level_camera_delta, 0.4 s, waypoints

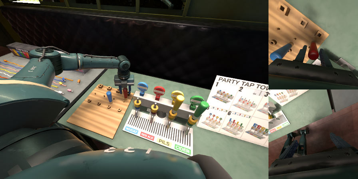R 460 200 -36, 0 100 0, 85 0 -52, 110. L -57 498 478, 0 100 0, 100 0 4, 44. Base. Head 32 45. Camera 584, 0 71 71, 100 0 0

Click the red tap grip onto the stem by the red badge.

R500500500 L500500500500500500460 B500500500 E500500
